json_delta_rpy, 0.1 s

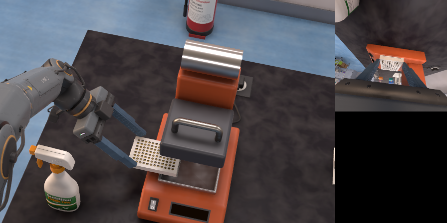R 620 398 115, 50 -50 -71, 71 71 0, 84. Camera 210 -262 1253, 37 49 -79, 84 -54 6

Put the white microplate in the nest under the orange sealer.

{"arm": {"position": {"x": 13.1, "y": -13.2, "z": -1.1}, "rotation": {"roll": -0.1, "pitch": -0.1, "yaw": -0.3}, "grip": 0.61}}
